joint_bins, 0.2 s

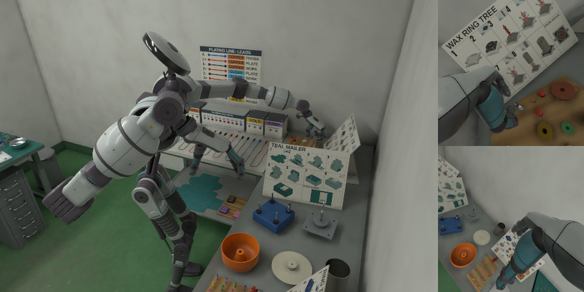R joints 123 111 -63 123 100 -92 14, 347 -579 574, 1 0 -100, 100 0 1, 119, tips 21 -14 152, 30 130 154, 6 130 155. L joints 89 50 -90 50 110 -39 -33, 879 536 79, 0 0 -100, -94 35 0, 13, tips 24 -34 133, 26 -82 135, 9 -54 93. Torso joints 524. Base. Camera 460 -1360 1127, -11 86 -51, 99 11 -3

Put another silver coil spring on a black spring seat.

128 128 128 128 128 128 128 255 128 128 128 128 128 128 128 128 128 124 125 131 122 130 129 123 29 128 128 128 128 128 128 128 128 128 128 128 128 128
